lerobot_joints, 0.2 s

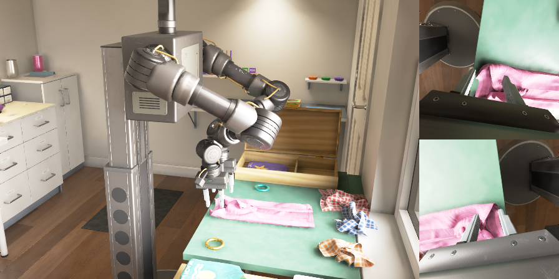R joints 66 -3 -127 123 -71 -47 128, 236 -60 53, 9 10 -99, -100 3 -9, 41. L joints 67 -1 -129 124 -68 -47 123, 238 70 53, 9 -10 -99, 100 -2 9, 60. Torso joints 807. Base. Camera 527 -1405 742, -22 93 -31, 97 23 1
{"right_j1.pos": 66.4, "right_j2.pos": -3.0, "right_j3.pos": -127.1, "right_j4.pos": 122.9, "right_j5.pos": -70.9, "right_j6.pos": -46.5, "right_j7.pos": 128.1, "right_grip.pos": 38, "left_j1.pos": 67.5, "left_j2.pos": -1.4, "left_j3.pos": -128.7, "left_j4.pos": 123.8, "left_j5.pos": -67.7, "left_j6.pos": -46.9, "left_j7.pos": 123.0, "left_grip.pos": 55, "t1.pos": 806.8, "forward.pos": 0.0, "left.pos": 0.0, "turn_left.pos": 0.0}

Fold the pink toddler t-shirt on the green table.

{"right_j1.pos": 65.2, "right_j2.pos": -2.2, "right_j3.pos": -127.3, "right_j4.pos": 121.3, "right_j5.pos": -69.5, "right_j6.pos": -47.1, "right_j7.pos": 125.4, "right_grip.pos": 40, "left_j1.pos": 66.4, "left_j2.pos": -0.8, "left_j3.pos": -129.0, "left_j4.pos": 122.5, "left_j5.pos": -66.4, "left_j6.pos": -47.6, "left_j7.pos": 120.8, "left_grip.pos": 39, "t1.pos": 807.1, "forward.pos": 0.0, "left.pos": 0.0, "turn_left.pos": 0.0}
